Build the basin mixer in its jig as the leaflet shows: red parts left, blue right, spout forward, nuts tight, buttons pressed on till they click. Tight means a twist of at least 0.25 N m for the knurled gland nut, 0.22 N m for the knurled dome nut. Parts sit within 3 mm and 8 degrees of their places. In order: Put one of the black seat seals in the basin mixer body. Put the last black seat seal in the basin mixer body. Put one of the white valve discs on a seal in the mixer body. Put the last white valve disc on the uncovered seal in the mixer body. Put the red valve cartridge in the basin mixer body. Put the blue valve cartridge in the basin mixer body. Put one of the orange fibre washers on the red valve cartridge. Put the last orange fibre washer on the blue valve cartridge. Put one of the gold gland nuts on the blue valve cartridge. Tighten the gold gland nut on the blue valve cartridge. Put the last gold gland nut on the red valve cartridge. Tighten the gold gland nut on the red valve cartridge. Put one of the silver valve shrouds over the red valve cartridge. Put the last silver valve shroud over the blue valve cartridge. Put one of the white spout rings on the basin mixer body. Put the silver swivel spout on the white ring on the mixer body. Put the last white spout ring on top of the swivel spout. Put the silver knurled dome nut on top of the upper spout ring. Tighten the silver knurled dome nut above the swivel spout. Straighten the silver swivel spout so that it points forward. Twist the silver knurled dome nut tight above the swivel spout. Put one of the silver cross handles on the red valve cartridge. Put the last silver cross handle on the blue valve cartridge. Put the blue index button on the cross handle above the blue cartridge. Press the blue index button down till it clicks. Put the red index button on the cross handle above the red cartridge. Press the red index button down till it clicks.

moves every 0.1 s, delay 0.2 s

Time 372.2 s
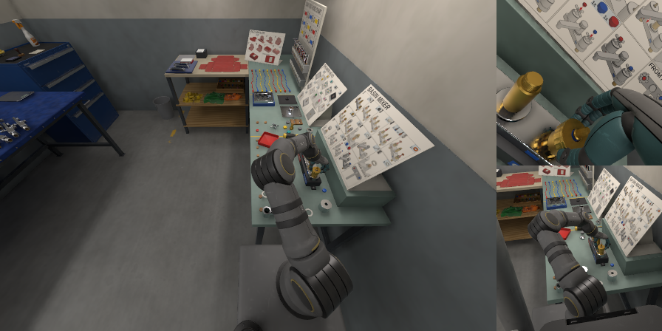C550 R584657375500600500600500492032t513517604i520561605m505562605e517581313 E500550

R500499499500499500500t500506499i500497499m500497499
R500499500500497500500t500499500i500501500m500501500
R500499500500486500500t500499500m500501500
R500499500500472500500t500498500i499502500m500502500
R501500500500455500500t500498500i500502500m500502500
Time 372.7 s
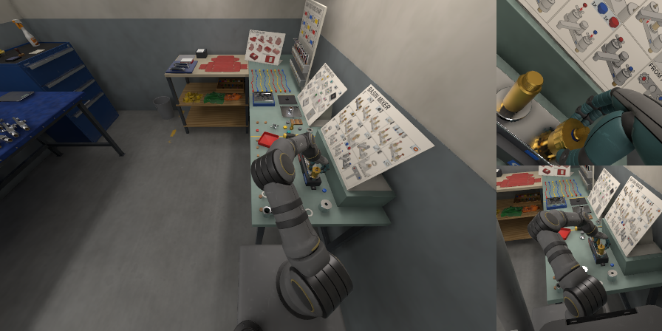C550 R584657375500600500600500497036t513515604i521563605m505563606e517580313 E500550

R501501499500443501500t500496500i500504500m500504500
R501501499500442501500i500503500
R500500500501446500500
R500499500501451500500t500499500
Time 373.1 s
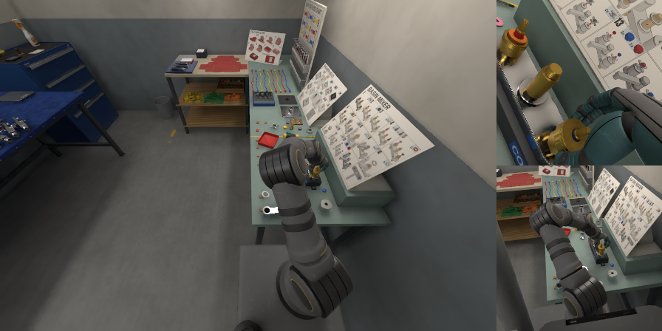C550 R584658374499600499586501551042t513512604i520566605m505567606e525567306 E500550

R500497501501456500500
R501496501501460500500
R501495502501463500500e570494473
R501496502501464501500e568502474
